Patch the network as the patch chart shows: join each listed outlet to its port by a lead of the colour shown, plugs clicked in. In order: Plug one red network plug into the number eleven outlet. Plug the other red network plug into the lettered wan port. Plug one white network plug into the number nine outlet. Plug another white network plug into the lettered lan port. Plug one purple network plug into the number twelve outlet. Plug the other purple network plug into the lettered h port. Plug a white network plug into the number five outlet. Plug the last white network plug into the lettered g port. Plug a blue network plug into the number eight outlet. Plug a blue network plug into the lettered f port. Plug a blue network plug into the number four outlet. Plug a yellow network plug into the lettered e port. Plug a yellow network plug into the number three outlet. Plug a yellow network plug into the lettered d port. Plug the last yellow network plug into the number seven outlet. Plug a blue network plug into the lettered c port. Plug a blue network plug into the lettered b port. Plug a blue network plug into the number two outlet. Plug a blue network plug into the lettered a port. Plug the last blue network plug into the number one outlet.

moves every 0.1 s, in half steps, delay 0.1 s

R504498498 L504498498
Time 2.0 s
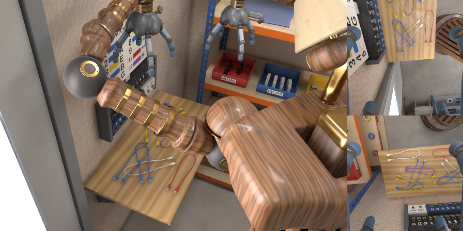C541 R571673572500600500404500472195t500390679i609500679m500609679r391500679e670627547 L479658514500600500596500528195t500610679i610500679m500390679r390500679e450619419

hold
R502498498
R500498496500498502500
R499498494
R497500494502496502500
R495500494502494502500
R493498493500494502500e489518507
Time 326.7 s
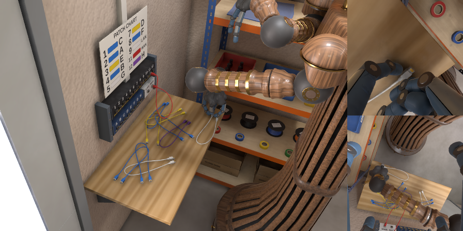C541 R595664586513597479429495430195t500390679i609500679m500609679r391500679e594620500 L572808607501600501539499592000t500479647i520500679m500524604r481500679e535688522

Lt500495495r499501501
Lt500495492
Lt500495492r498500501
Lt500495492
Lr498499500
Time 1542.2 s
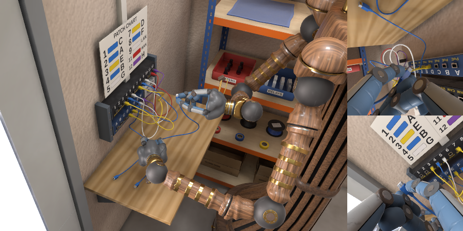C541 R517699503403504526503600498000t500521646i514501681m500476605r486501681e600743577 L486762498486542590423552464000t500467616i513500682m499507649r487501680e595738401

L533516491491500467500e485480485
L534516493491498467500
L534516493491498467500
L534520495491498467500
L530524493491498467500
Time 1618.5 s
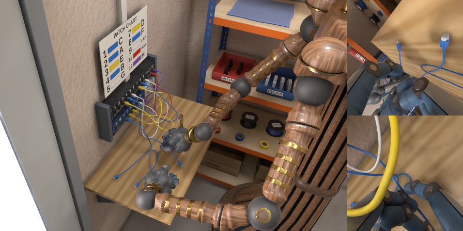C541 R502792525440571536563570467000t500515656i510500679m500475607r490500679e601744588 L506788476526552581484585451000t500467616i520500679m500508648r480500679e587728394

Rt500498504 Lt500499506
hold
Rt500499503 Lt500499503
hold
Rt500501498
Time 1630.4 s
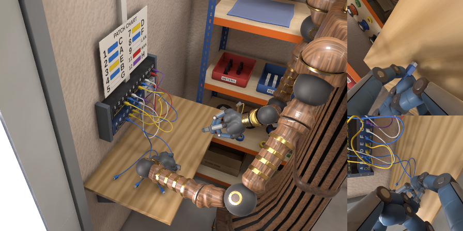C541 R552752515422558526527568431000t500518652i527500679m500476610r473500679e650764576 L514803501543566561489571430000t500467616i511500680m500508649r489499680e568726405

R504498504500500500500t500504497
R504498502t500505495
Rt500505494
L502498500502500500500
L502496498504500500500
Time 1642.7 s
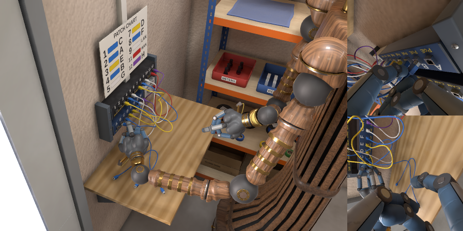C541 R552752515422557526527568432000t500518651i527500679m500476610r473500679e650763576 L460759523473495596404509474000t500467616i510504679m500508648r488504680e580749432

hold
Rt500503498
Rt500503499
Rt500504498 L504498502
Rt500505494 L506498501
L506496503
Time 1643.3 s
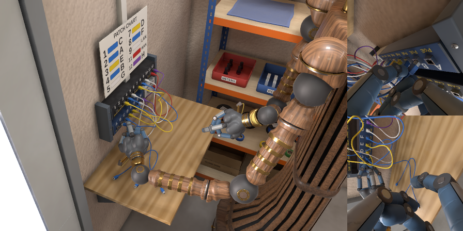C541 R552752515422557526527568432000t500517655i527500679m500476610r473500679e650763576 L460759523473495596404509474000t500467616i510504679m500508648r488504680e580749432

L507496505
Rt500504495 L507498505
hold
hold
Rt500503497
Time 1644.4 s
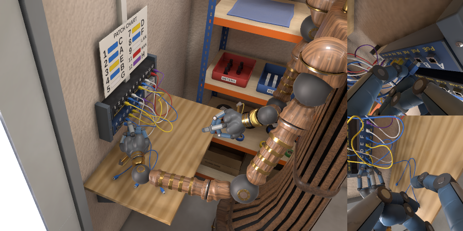C541 R552752515422557526527568432000t500517653i527500679m500476611r473500679e650763576 L461759524474494596404510475000t500467616i510504679m500508648r488504680e581749433

Rt500505494 L498498500508504495500
hold
L504496502500500500500
L504496502
hold
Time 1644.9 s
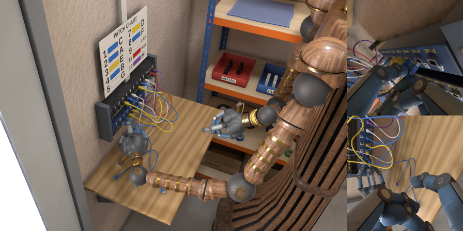C541 R552752515422557526527568432000t500518651i527500679m500476610r473500679e650764576 L461759524477490597403514479000t500467616i510504679m500508648r488504680e578748433

Rt500503497
Rt500503498
L502500500502502500500
Rt500503498 L502500500504502500500
Rt500503499 L502500502502502500500
Rt500504498
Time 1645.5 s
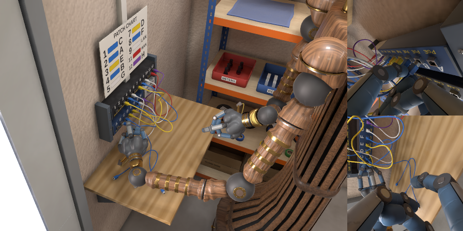C541 R552752515422557526527568432000t500517654i527500679m500476610r473500679e650763576 L461759524478489597403515480000t500467616i510505679m500508648r488504680e577748433

Rt500505494
hold
hold
Rt500504495 L502496500500500498500
L504496500501500494500
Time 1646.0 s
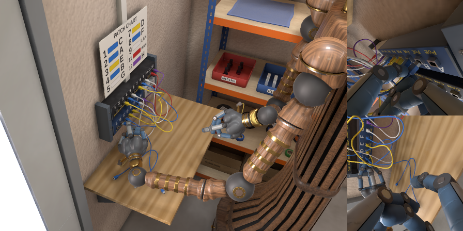C541 R552752515422557526527568432000t500518652i527500679m500476610r473500679e650763576 L461759524478489597403515480000t500467616i510505679m500508648r488504680e576748434

L504496502503502492500
L504496502503502494500
Rt500503497
hold
Rt500503498 L502498502
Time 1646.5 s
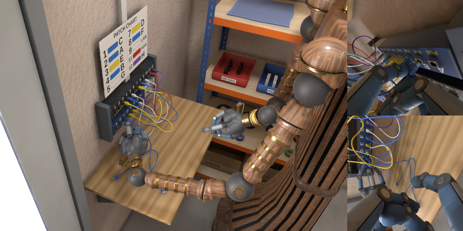C541 R552752515422557526527568432000t500518652i527500679m500476610r473500679e650764576 L461759524479488597404520481000t500467616i510505679m500508648r488504680e576748433

Rt500503498
Rt500503499
Rt500504497 L502498502498500500500
Rt500505494 L502498502494500503500
Rt500505493 L502498502490498505500
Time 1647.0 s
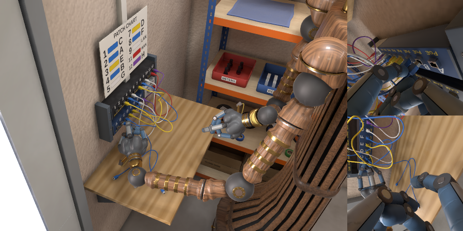C541 R552752515422557526527568432000t500517654i527500679m500476610r473500679e650763576 L461759524479489597404520481000t500467616i510505679m500508648r488503680e576747433

L502496502
Rt500504495
hold
hold
Rt500503497 L500496502
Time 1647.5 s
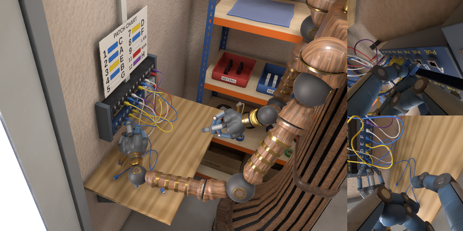C541 R552752515422557526527568432000t500518651i527500679m500476610r473500679e650764576 L461759524478492597404517480000t500467616i510504679m500508648r488503680e577747432

L500496502500502500500
Rt500503498 L500498502500504502500
Rt500503498 L500500500500508504500
Rt500503499 L500500498500512504500
Rt500504498 L498500498500512504500
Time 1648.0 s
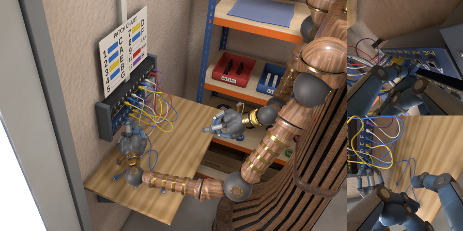C541 R552752515422557526527568432000t500517653i527500679m500476610r473500679e650764576 L460759523483491598403516484000t500467616i510504679m500508648r488503680e574746432

Rt500505495 L498500498501510506500
Rt500505493 L498498500503510506500
L498498500502508504500
Rt500504495 L498498500500504504500
hold
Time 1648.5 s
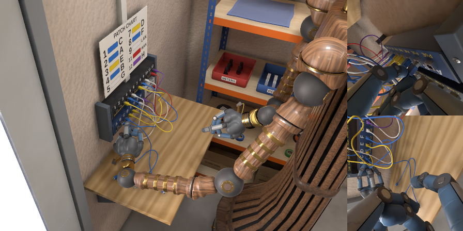C541 R552752515422557526527568432000t500518651i527500679m500476610r473500679e650764576 L460759523492489599401512493000t500467616i510503679m500508648r488502680e565741433

Rt500503497
L500498502500500500500
Rt500503498
Rt500503498
Rt500503499 L502498502
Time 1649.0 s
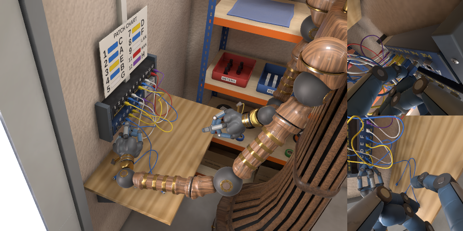C541 R552751515422557526527568432000t500518652i527500679m500475610r473500679e650764576 L459759523493489599401511494000t500467616i510502679m500508648r488502680e564740433

Rt500504497 L504498502
Rt500505494 L506498501
Rt500505493 L506498501
L506498499
hold
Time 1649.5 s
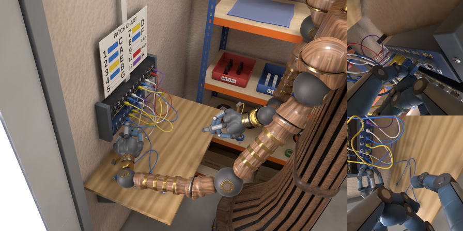C541 R552752515422557526527568432000t500518651i527500679m500476610r473500679e650764576 L460759523493489599401511494000t500467616i510504679m500508648r488503680e564740433

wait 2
Rt500503497
Rt500503498
hold
Rt500503498
Rt500503499
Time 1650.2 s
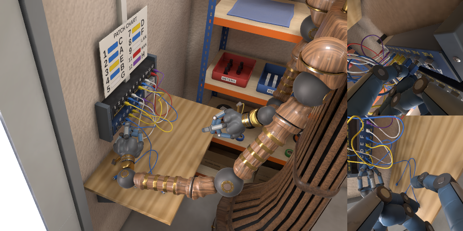C541 R552752515422557526527568432000t500517653i527500679m500475610r473500679e650764576 L460759522493489599401511494000t500467616i510505679m500508648r488504680e565740433

Rt500504498
Rt500505494
Rt500505493 L506498499
L506498501502498500500
Rt500504495 L504498502506496497500
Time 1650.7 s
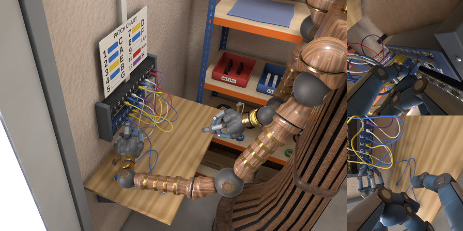C541 R552752515422557526527568432000t500518652i527500679m500476610r473500679e650764576 L460759522493489599401511494000t500467616i510505679m500508648r488504680e565741433

L504498502510494495500
L506498503511494493500
Rt500503497 L508498505511492493500
L506498503512492495500
Rt500503498 L506498503512492495500
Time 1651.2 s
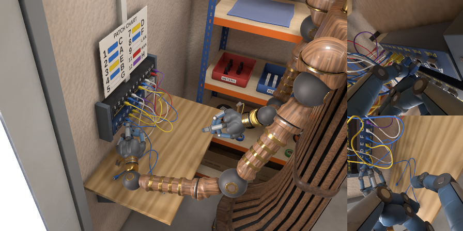C541 R552752515422557526527568432000t500518652i527500679m500476610r473500679e650764576 L461759523486481597402517489000t500467616i510505679m500508648r488504680e569744435

Rt500503498 L506498503512492495500
Rt500503499 L506500503510494495500
Rt500504497 L504498504508496495500
Rt500505494
hold
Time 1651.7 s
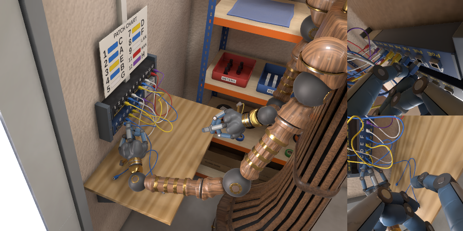C541 R552752515422557526527568432000t500517654i527500679m500476610r473500679e650763576 L461759523479473594404523486000t500467616i510505679m500508648r488504680e574748439

hold
hold
L502498502498500502500
L502496502496500502500
Rt500503497 L502496502
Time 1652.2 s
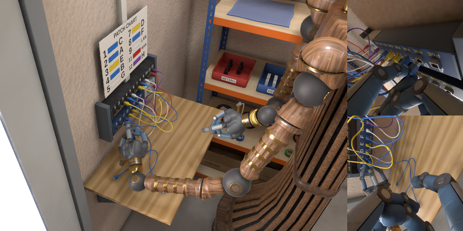C541 R552752515422557526527568432000t500518651i527500679m500476610r473500679e650763576 L461759523480474594404522485000t500467616i510505679m500508648r488504680e574748439

Rt500503498 L502498502
hold
Rt500503498
Rt500503499 L502496502
Rt500504497
Rt500505494
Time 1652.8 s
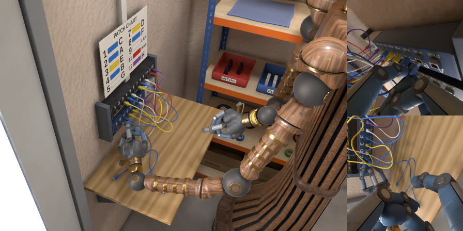C541 R552752515422557526527568432000t500517654i527500679m500476610r473500679e650763576 L461759524480474594404522485000t500467616i510505679m500508648r488504680e574748439

hold
Rt500505493
hold
L502498502
hold
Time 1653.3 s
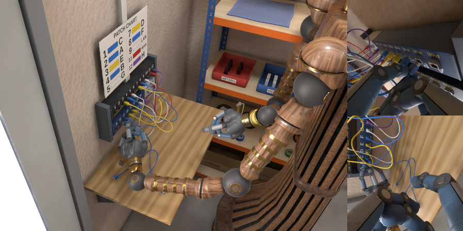C541 R552752515422557526527568432000t500518651i527500679m500476610r473500679e650763576 L461759524480474594404522485000t500467616i510505679m500508648r488504680e574748439

Rt500503497
hold
Rt500503498 L502496502
hold
Rt500503498 L502496502498502500500
Rt500503499 L500498502498504502500
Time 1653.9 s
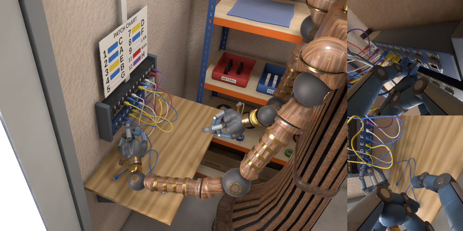C541 R552752515422557526527568432000t500517653i527500679m500475610r473500679e650763576 L461759524480474594404522485000t500467616i510504679m500508648r488504680e574748439

Rt500504497 L500500500500508504500
Rt500505494 L498500498502512504500
L496498498502512504500
Rt500505493 L498498498501510506500
Rt500504495 L498498500501510506500
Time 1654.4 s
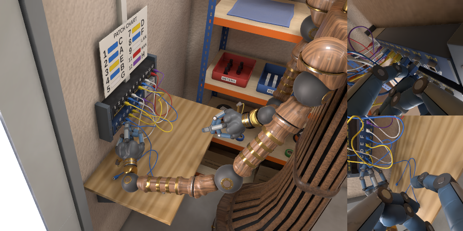C541 R552752515422557526527568432000t500518652i527500679m500476610r473500679e650763576 L460759523488473596402519493000t500467616i510504679m500508648r488503680e566743439

L498498500500508504500
L498498500500504504500
Rt500503497 L500498500500502502500
hold
Rt500503498
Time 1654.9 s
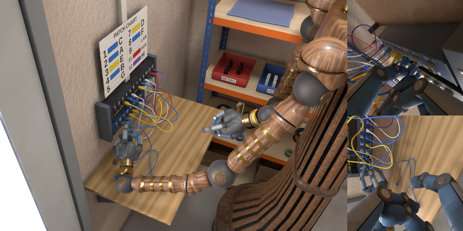C541 R552752515422557526527568432000t500518651i527500679m500476610r473500679e650764576 L459760522495472596401516499000t500467616i510503679m500508648r488502680e559739441

hold
Rt500503499
Rt500504498 L500498502
Rt500505495 L498498502
Rt500505493 L498498504
L496498504
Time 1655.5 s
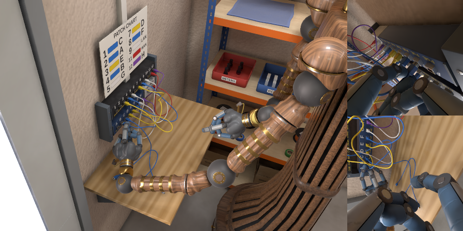C541 R552752515422557526527568432000t500517654i527500679m500476610r473500679e650764576 L459760522495472596401516499000t500467616i510502679m500508648r488502680e558738441

Rt500504495 L496498502
L494498503
Rt500503497 L494498505
L494498505i497499498r506500497
Rt500503498 L494498505t500499504i495500497r509501494
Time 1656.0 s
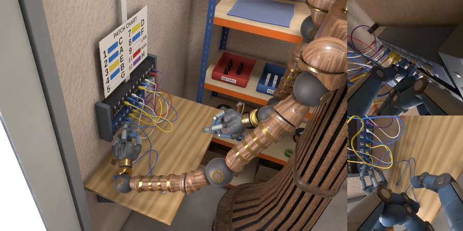C541 R552751515422557526527568432000t500518652i527500679m500476610r473500679e650763576 L458760523495472596401515499000t500467616i510500678m500508648r488499680e556737442

Li492502496r512503493
Rt500503499 L498498504t500499505i489505494r515507491
Rt500504497 Lt500499506i487508494r516511490
Rt500505494 Li487511493r516512490
hold
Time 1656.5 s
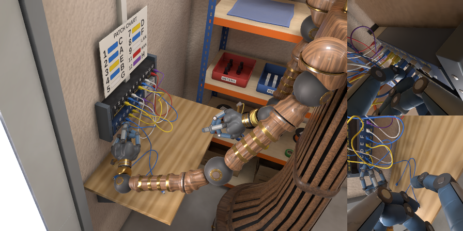C541 R552752515422557526527568432000t500517654i527500679m500476610r473500679e650763576 L457760523495472596401516500000t500467616i510497678m500508648r488496679e555736443

L496496504500498500500
L496498504500494500500
L496498504500488500500
L496498504500484500500
Rt500503497 L496496502500484500500
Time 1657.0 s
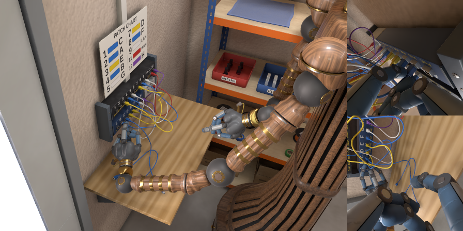C541 R552752515422557526527568432000t500518651i527500679m500476610r473500679e650763576 L457760523492472596401515496000t500467616i510501679m500508648r488500679e558739442

L494496503500488500500
Rt500503498 L494498503500492500500
Rt500503498
Rt500503499
Rt500504497
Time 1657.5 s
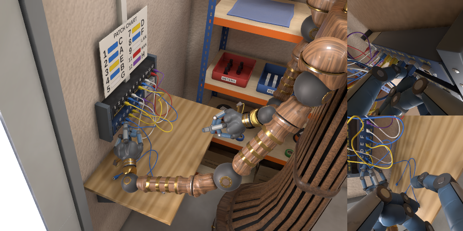C541 R552751515422557526527568432000t500517654i527500679m500475610r473500679e650763576 L457760523485472595402515488000t500467616i510500679m500508648r488501679e564743441

Rt500505494
Lt500499503i492499495r510499494
Rt500505493 Li489499493r514499491
Lt500499505i487499492r514500492
L498496502i484503490r514501492
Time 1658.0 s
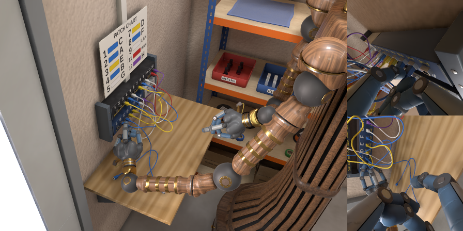C541 R552752515422557526527568432000t500518652i527500679m500476610r473500679e650763576 L457760523484472595402515488000t500467616i510498679m500508648r488498679e564743441

Li484506490
Rt500503497 Lt500499506i484510490r513501492
hold
Rt500503498
hold
Rt500503499
hold
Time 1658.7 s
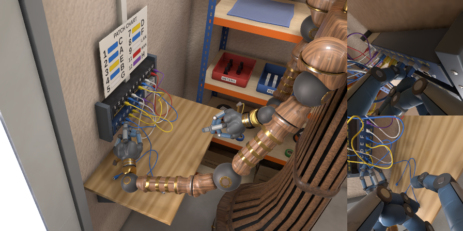C541 R552752515422557526527568432000t500517653i527500679m500475610r473500679e650763576 L457760523484472595402515488000t500467617i510498678m500508649r488497679e564743441

hold
Rt500505494
Rt500505493 L498496500
L496496500
L494496501
L492496501
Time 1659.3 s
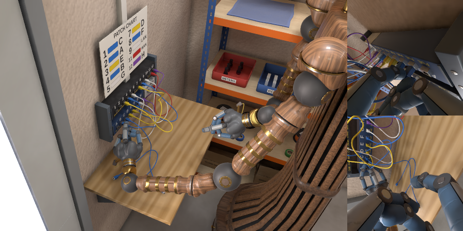C541 R552752515422557526527568432000t500518651i527500679m500476610r473500679e650763576 L456760523484472595402515488000t500467617i510498678m500508649r487497679e564743441

L490496503
L490496503
Rt500503497 L490494503
Rt500503498
Lt500499505i492506495
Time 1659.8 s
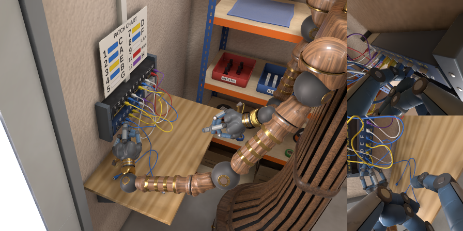C541 R552751515422557526527568432000t500518651i527500679m500476610r473500679e650763576 L456760523485472595402515488000t500467616i509495678m500508649r487494679e562742441

Rt500503499 Li487511492r513503492
Li484512490r513502492
Li484512490
Rt500505494 L498494500t500499503r513501492
Rt500505493 L502494500
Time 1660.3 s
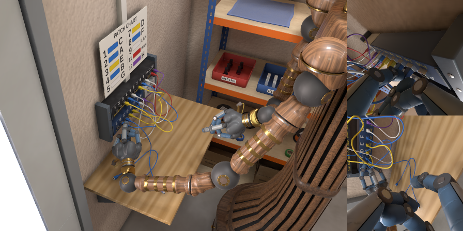C541 R552752515422557526527568432000t500517655i527500679m500476610r473500679e650763576 L455760523485472595402515488000t500467617i510494677m500508649r488493678e562742441

Rt500505493 L508494499
L512494497
L512494497
L512494495
Rt500503497
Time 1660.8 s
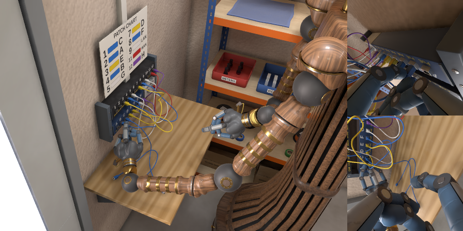C541 R552752515423557526527568431000t500518651i527500679m500476610r473500679e650763576 L457760523484472595402515488000t500467616i510500678m500508648r488498678e565744440

hold
Rt500503498
hold
Rt500503499 Lt500499503i508500501r492500501
hold
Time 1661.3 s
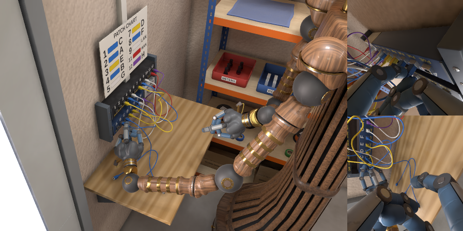C541 R552752515422557526527568432000t500517653i527500679m500475610r473500679e650763576 L458760523484472595402515488000t500467616i510502678m500508648r488498678e566744440

L504496498t500499504i508500501
Rt500505494 Li508500500r493501500
R502500504t500505493 Lt500499506i505499500r498501500
Li502499500r500501500
Lt500499506
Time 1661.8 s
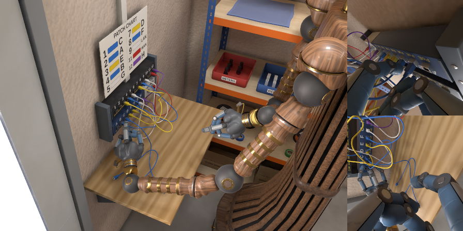C541 R552752515422557526527568432000t500518652i527500679m500476610r473500679e650764576 L458760522484472595402515487000t500467616i521501678m500508648r479499679e567744440

Lr501501500
Lt500499503
hold
Rt500503498
Lt500499504i499499501
Rt500503498
Rt500503498 L504498500t500499505
L506498495t500499506
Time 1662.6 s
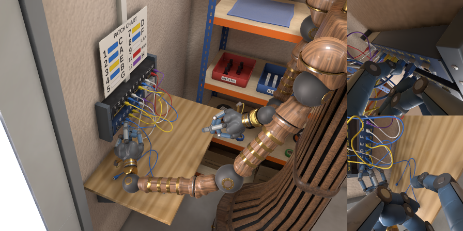C541 R552752515422557526527568432000t500517653i527500679m500476610r473500679e650764576 L458760522484472595402515487000t500467616i520500679m500508648r480500679e567744440

Rt500505495 L509498487
Rt500505494 L510496473
Rt500505494 L510496459t500499503
Rt500504495 L511498441
L514496427500500498500
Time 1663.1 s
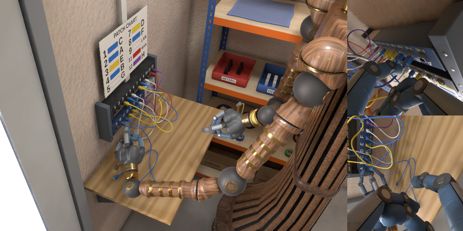C541 R552752515422557526527568432000t500518652i527500679m500476610r473500679e650764576 L459760516483472595402515487000t500467616i520500679m500508648r480500679e569745437

L515490420497500494500t500499504
Rt500503497 L521484422495502490500
Rt500503498 L532476427491504485500t500499505
Rt500503498 L540468432488504479500t500499506
Rt500503499 L549462437486506475500e557508463
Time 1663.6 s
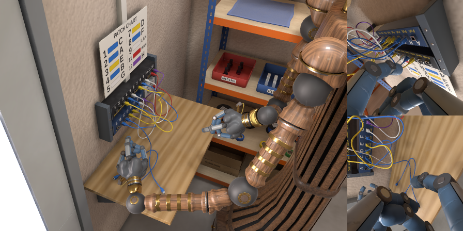C541 R552752515422557526527568432000t500517653i527500679m500475610r473500679e651764576 L465756493481479596404525487000t500467616i520500679m500508648r480500679e578746427

Rt500504498 L553458443483506471500e555506467
Rt500505494 L553456445481506468500t500499503m500509491e549500460
L554460447481506468500
L548470452483508469500
L542484458483508467500t500499504
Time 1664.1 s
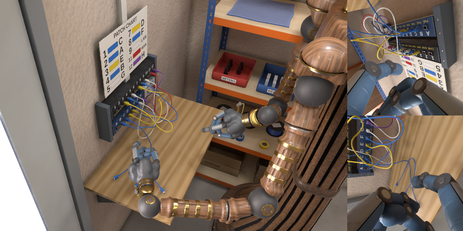C541 R552752515422557526527568432000t500518652i527500679m500476610r473500679e651764576 L479747477482501598414549484000t500467616i520500679m500508648r480500679e595748417

L535500467481508468500
Rt500503497 L530516473481506470500t500499506
L526528480483506469500
Rt500503498 L522534482483506467500t500499506
L521540484481506468500m500509492
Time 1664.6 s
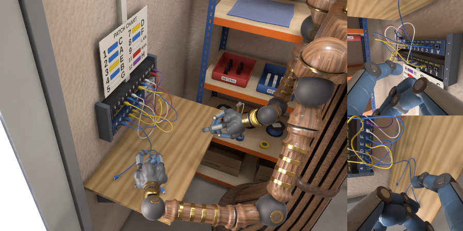C541 R552752515422557526527568432000t500518652i527500679m500475610r473500679e651764576 L487751468490521597432570478000t500467616i520500679m500508648r480500679e599743406

Rt500503499 L521540482479506468500t500499504
Rt500504497 L521540484481506468500t500499503m500509492
Rt500505494 L519540484481506470500
L521540484481506470500t500499504
L521538482481506470500
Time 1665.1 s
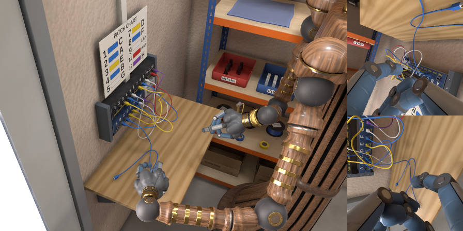C541 R552752515422557526527568432000t500518653i527500679m500476610r473500679e651764576 L493764463505539592455583467000t500467616i520500679m500508648r480500679e594735398

Rt500504495 L521540484481504468500t500499505e467460473
L519540484481504468500t500499506e464460477
Rt500503496 L517534484482504474500
Rt500503497 L515528489486504477500
L511520491488504483500t500499503
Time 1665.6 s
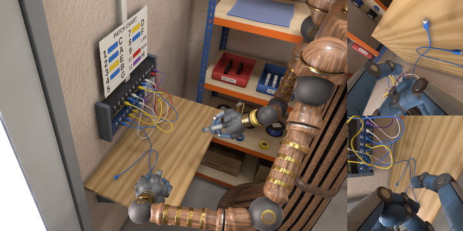C541 R552752515423557526527568432000t500518651i527500679m500476610r473500679e651763575 L497775459520549585477586455000t500467616i520500679m500508648r480500679e587727392

Rt500503498 L510514495491502489500
L506506497495502494500
Rt500503499 L504500500t500499504
Rt500504498
Rt500505495 Lt500499505
